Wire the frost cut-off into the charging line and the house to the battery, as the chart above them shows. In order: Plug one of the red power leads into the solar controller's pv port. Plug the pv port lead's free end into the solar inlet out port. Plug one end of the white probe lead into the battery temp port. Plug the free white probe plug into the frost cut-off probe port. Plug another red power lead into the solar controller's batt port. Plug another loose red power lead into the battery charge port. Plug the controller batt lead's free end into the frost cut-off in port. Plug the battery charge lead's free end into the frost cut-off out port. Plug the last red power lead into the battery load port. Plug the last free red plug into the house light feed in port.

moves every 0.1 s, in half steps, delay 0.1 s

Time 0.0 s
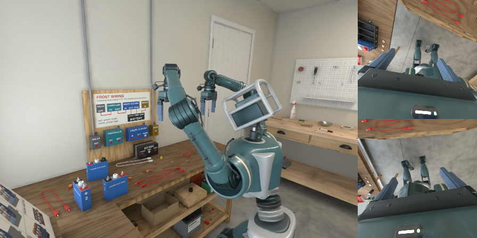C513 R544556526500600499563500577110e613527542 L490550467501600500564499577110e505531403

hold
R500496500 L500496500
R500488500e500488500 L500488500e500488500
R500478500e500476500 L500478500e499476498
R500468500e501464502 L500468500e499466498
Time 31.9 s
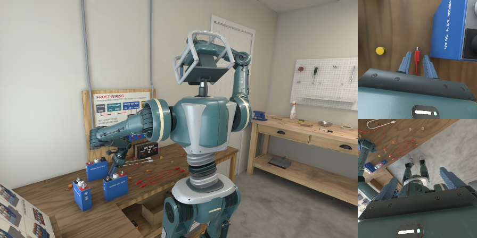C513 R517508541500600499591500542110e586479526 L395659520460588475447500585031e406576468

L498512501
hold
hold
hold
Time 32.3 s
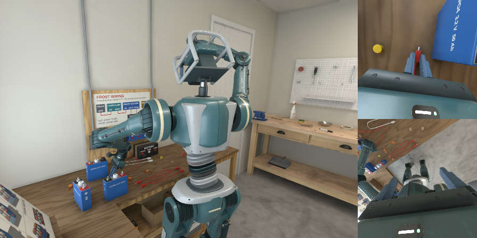C513 R517508541500600499591500542110e586479526 L395662520461588474444500583014e407578469

hold
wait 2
L501488502500502500500
L502472504500506500500
L505450509500516500500
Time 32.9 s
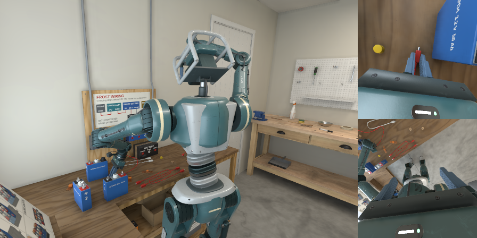C513 R517508541500600499591500542110e586479526 L395662520461588474445500583013e407578469

L508432516500526500500
L517420527500538500500
L521414539500548500500e485458497
L523414547500554500500e488456502
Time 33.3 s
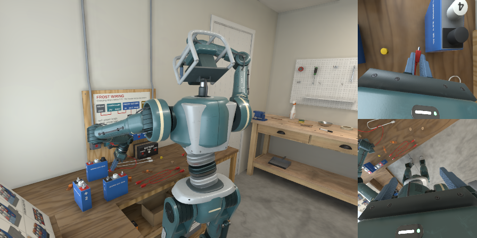C513 R517508541500600499591500542110e586479526 L396649523458589481458499591013e403571466

L522418554500556500500e492462506
L519428567500552500500e499466519
L513440577500546500500
L503458587500540500500
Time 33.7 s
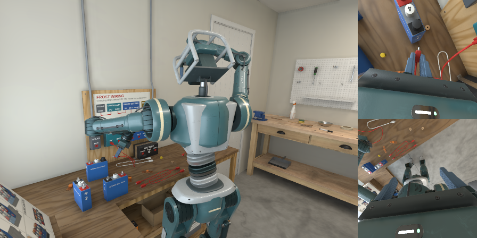C513 R517508541500600499591500542110e586479526 L402629536453588502503499600013e401563467

L492474588500536500500
L471484565500536500500
L451486535500538500500
L435484493502538499500
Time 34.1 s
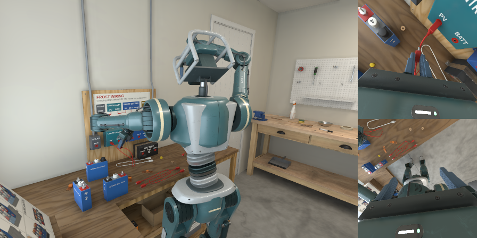C513 R518508541500600499591500542110e586479526 L400622553456588515531500595013e404560475

L429482460502536499500e466480418
L429482443501534502500e468476410
L430486440501532502500
L437498454500530500500
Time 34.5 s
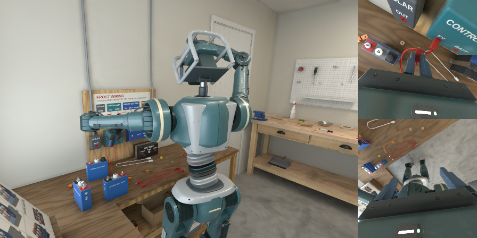C513 R517508541500600499591500542110e586479526 L386618548462588527557499582013e398556460

L446510474499526498500
L462514493500520500500
L478512505501512502500
L489506506
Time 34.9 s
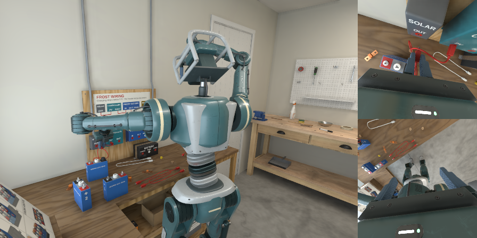C513 R517508541500600499591500542110e586479526 L374619541468588534572499570013e396555449

L498504501
hold
hold
hold
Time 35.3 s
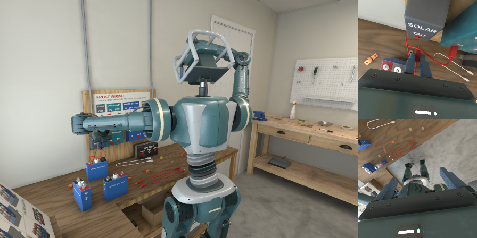C513 R517508541500600499591500542110e586479526 L373620542468588535573499568013e396556450

hold
hold
hold
hold
L511496494505506504500
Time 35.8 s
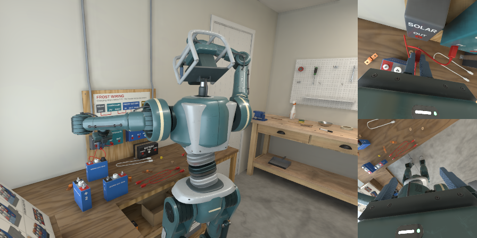C513 R517508541500600499591500542110e586479526 L373620542468588535573499568013e396556450

L523492488509514509500
L533490480515518512500
L541490478519520515500
L545488478521520514500
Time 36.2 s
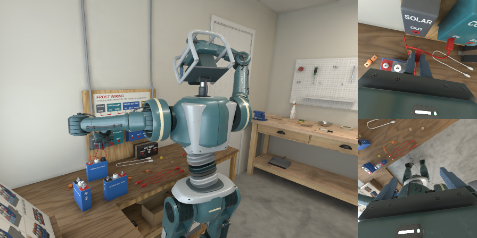C513 R517508541500600499591500542110e586479526 L376619540466585541577500563013e396555443

L545488478523522513500
L545486478523522513500
L544486477522520511500
L538488482520518508500
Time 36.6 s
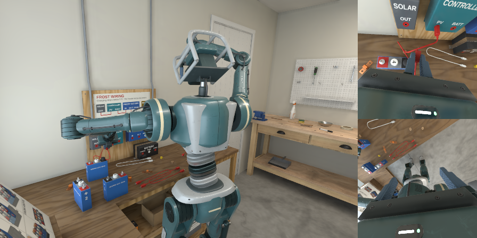C513 R517508541500600499591500542110e586479526 L387616534466571562588500548013e396555430

L529492487516514505500
L517496493509508504500
L505498497
L500500500
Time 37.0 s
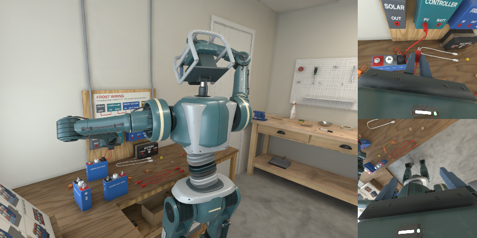C513 R517508541500600499591500542110e586479526 L394614531470561573592500539013e398554423

hold
L496502502499498498500
L481506508491492496500
L465510516483486493500
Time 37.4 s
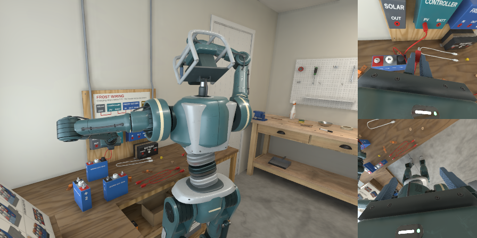C513 R517508541500600499591500542110e586479526 L393614531469562573592499539013e398554423

L454514524477480490500
L447516528472474485500
L443516530470472482500e493498576
L444514527472474481500
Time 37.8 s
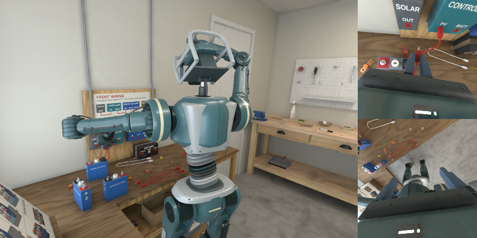C513 R517508541500600499591500542110e586479526 L382618537466577553584499555013e396555434

L453512523477476483500
L466510518484482486500
L481506510490490494500
hold
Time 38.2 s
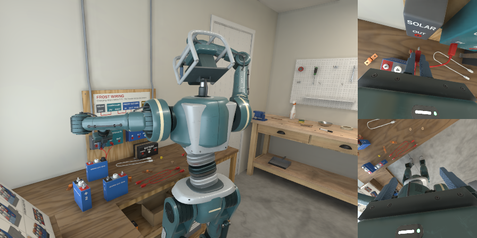C513 R517508541500600499591500542110e586479526 L373620541469588535574499567013e396555448

hold
hold
L500500500
L498500501
L491496505
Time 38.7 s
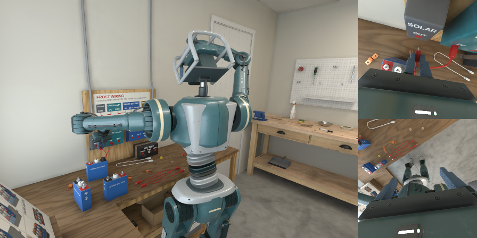C513 R517508541500600499591500542110e586479526 L373620541468588535574500568013e396555450

L483494507
L481494510
L481496512
L485498515
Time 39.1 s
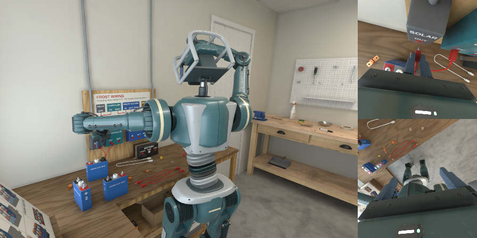C513 R517508541500600499591500542110e586479526 L370619543468588535574500568013e396555451

L487500514
L488500515
L484498517
L485496519
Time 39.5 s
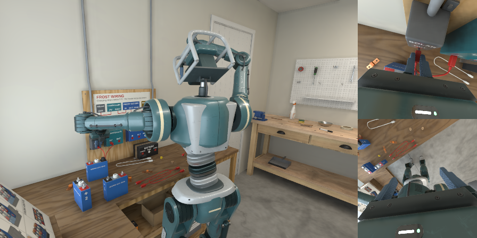C513 R518508541500600499591500542110e586479526 L367620545469589534574500568013e397556455

L486496516
hold
hold
L490496515
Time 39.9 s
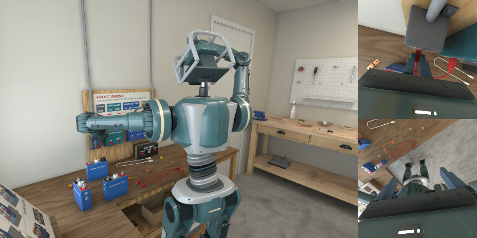C513 R518508541500600499591500542110e586479526 L366620546469589533574500568013e397556457

hold
L489498513
L495498507
L501500502
L503500501
hold
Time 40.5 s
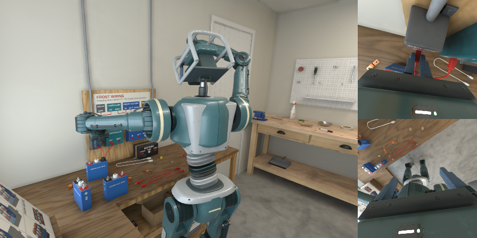C513 R517508541500600499591500542110e586479526 L366620546468589534573500568013e397556456

L503500501
hold
L503500501499502498518
hold
hold
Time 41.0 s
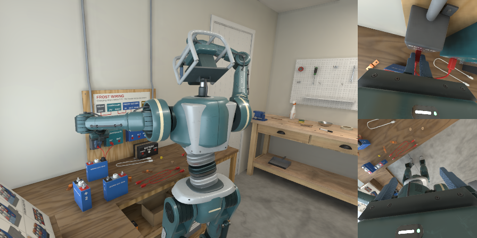C513 R517508541500600499591500542110e586479526 L366620546468588534574500568013e397556455

hold
hold
hold
hold
L503488494
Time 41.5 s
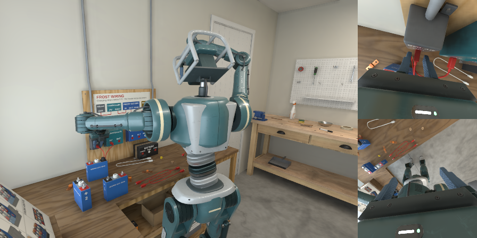C513 R517508541500600499591500542110e586479526 L366620546469589534574500567031e397556456

L509474486
L519456476
L526448468
L525454471
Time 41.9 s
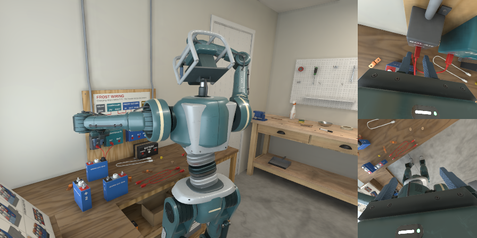C513 R517508541500600499591500542110e586479526 L368614543469589534574500567031e396554451

L520470478e497480472
L512486489e499488485
L503498496500500500500
L500502500
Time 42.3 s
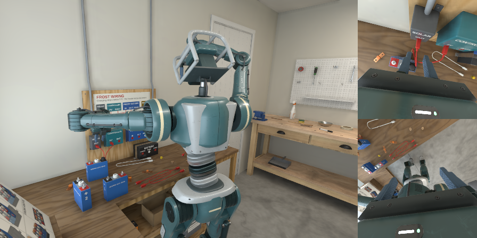C513 R517508541500600499591500542110e586479526 L373607539469588535574500567031e395551446

hold
hold
B501496499
B504490496
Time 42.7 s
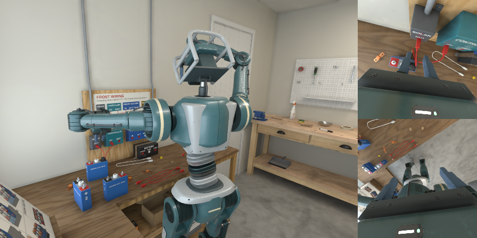C513 R518508541500600499591500542110e586479526 L373607539469588535574500567031e395551445

B508483493
B511477491
B513473489
B514469487
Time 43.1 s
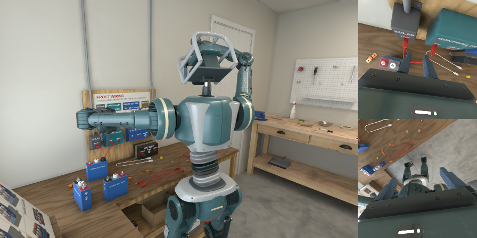C513 R525508548500600499592500540110e592479530 L381607549470588535575500566031e400551453

B515467486
B516466486
B515467487
B514470488
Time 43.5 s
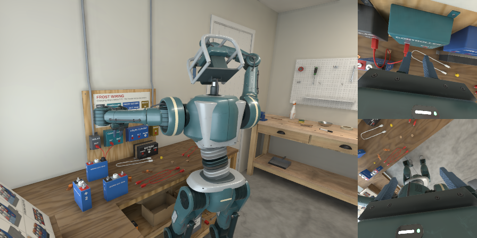C513 R538508559500600499593500536110e606479540 L394607565471588536578500563031e410551471

B512473489
B510478491
B507484493
B505491496
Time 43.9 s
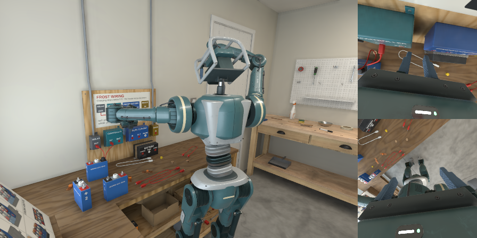C513 R552508570500600499594501533110e617479547 L407607581472588537580500560031e420551485

hold
B500500500
B500499499
B501497499
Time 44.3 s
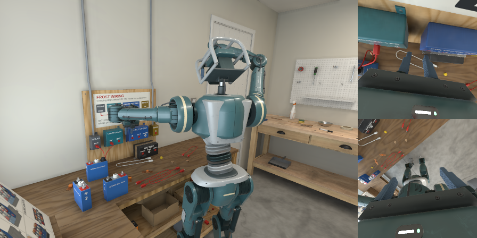C513 R552508571500600499595500533110e620479549 L408607583472588538580500560031e422551488

B502496498
B502495498
B503495498
B503494498
